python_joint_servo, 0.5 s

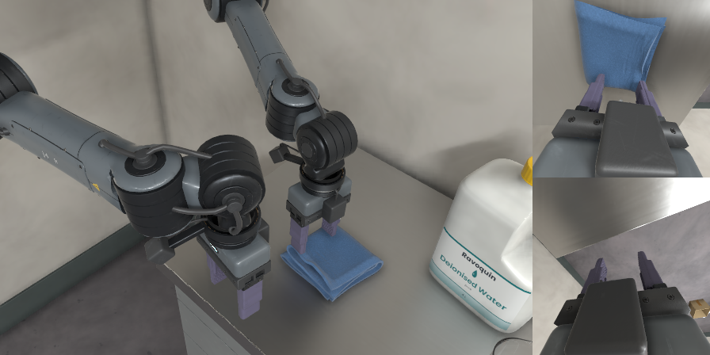R joints -3 -4 -10 97 -45 -97 -26, 378 -104 952, 0 0 -100, 99 -17 0, 58. L joints -7 0 -25 89 17 -82 -3, 353 106 868, 0 0 -100, -18 -98 0, 58. Torso joints 654. Base. Camera 671 -366 1521, -50 54 -68, 73 69 2
right.servo_j([-0.057, -0.076, -0.170, 1.700, -0.777, -1.687, -0.460])
right.gripper.move(0.058)
left.servo_j([-0.119, 0.008, -0.434, 1.545, 0.295, -1.430, -0.045])
left.gripper.move(0.058)
torso.move(0.654)
base.move(0.000, 0.000, 0.000)

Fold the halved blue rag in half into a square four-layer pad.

right.servo_j([-0.057, -0.074, -0.171, 1.699, -0.777, -1.686, -0.459])
left.servo_j([-0.136, 0.038, -0.481, 1.637, 0.371, -1.497, -0.075])
